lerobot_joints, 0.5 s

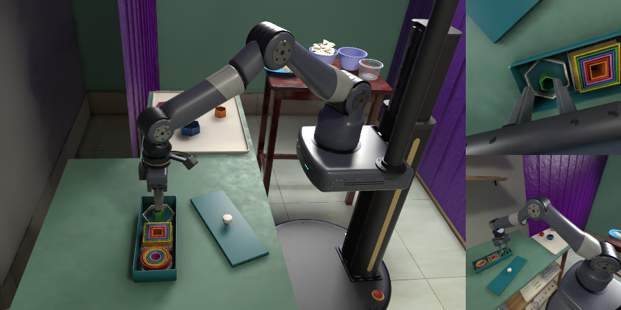R joints -24 64 47 0 69 25, 625 255 57, 0 -1 -100, 1 100 -1, 33. Torso joints 486. Base. Camera 581 1075 754, -14 -82 -56, -99 13 6
{"j1.pos": -24.3, "j2.pos": 64.0, "j3.pos": 46.6, "j4.pos": -0.4, "j5.pos": 69.2, "j6.pos": 25.3, "grip.pos": 30, "t1.pos": 486.2, "forward.pos": 0.0, "left.pos": 0.0, "turn_left.pos": 0.0}

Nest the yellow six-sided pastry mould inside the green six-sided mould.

{"j1.pos": -16.2, "j2.pos": 52.5, "j3.pos": 66.3, "j4.pos": -0.4, "j5.pos": 60.9, "j6.pos": 16.5, "grip.pos": 44, "t1.pos": 486.2, "forward.pos": 0.1, "left.pos": -0.2, "turn_left.pos": 0.0}
